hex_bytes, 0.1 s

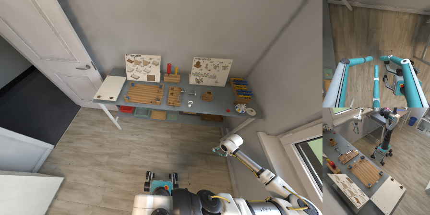R 506 1046 234, -1 100 -1, -52 -1 -85, 26, tips 0 -19 200, 16 10 200, -17 10 200. Base. Camera 1784, -1 82 57, 100 1 0

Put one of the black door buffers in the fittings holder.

80480382D800800800DA9800800800800800800800800800800800800
